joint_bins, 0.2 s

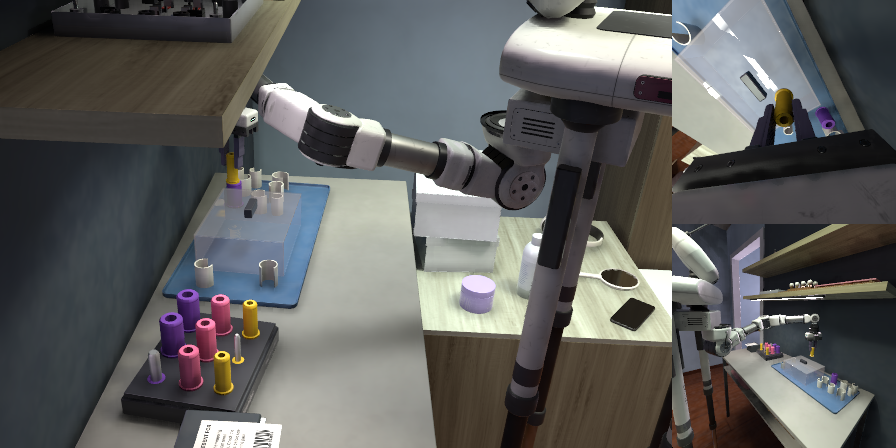R joints -47 105 87 77 76 96 57, 828 70 976, 2 0 -100, 100 3 2, 24. Torso joints 571. Base. Camera -20 1201 1555, 41 -79 -46, -88 -47 3

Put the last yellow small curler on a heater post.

100 127 123 150 127 128 143 32 128 128 128 128
